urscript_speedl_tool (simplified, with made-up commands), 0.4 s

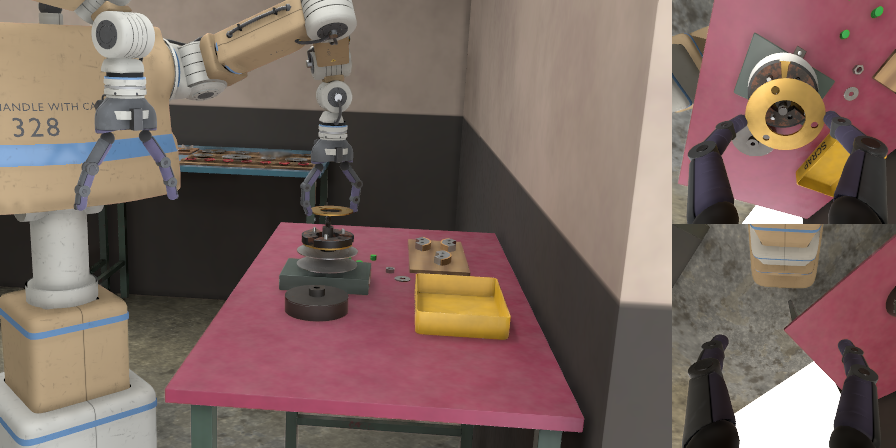R -306 233 1113, 0 100 0, 76 0 65, 126, tips 0 -74 146, 0 74 147. L 0 341 1564, 0 100 0, 90 0 43, 89, tips 0 55 146, 0 -51 146. Base. Camera 513, 1 23 97, 100 -3 0

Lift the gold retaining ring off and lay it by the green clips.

right: speedl(in_tool([0.000, -0.002, 0.000, 0.00, 0.00, 0.00]), a=5)
right: rq_move(0)
right: set_thumb([0.000, 0.000, 0.000])
right: set_index([0.000, 0.000, 0.000])
left: speedl(in_tool([0.037, 0.041, -0.052, 0.00, 0.00, 0.00]), a=5)
left: rq_move(106)
left: set_thumb([0.000, 0.000, 0.000])
left: set_index([0.000, 0.000, 0.000])
set_base([0.000, 0.000, 0.000])
